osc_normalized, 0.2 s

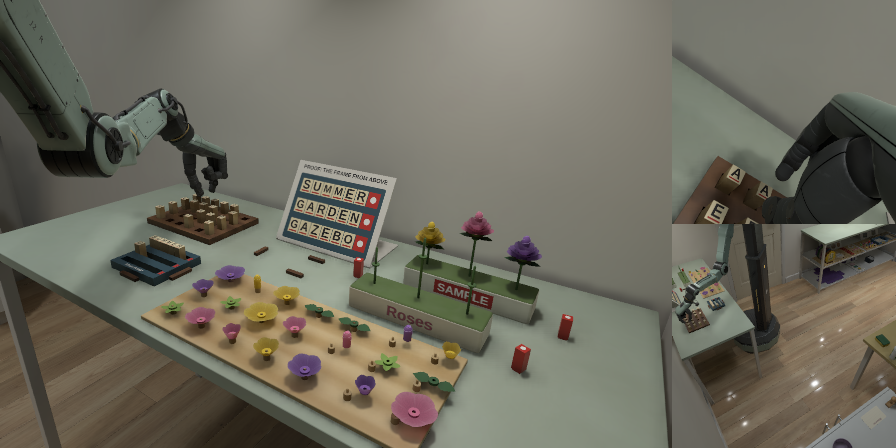R 282 652 72, 2 1 -100, 75 66 3, 9, tips 20 36 148, 21 76 150, 8 52 90, -13 49 80. Camera 351 -544 445, 22 90 -38, 97 -23 3

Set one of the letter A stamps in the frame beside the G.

[-0.011, 0.013, -0.039, 0.000, 0.000, 0.000, 0.84, 0.000, 0.000, 0.000, 0.000, 0.000, 0.000, 0.000, 0.000, 0.000, 0.000, 0.000, 0.000]
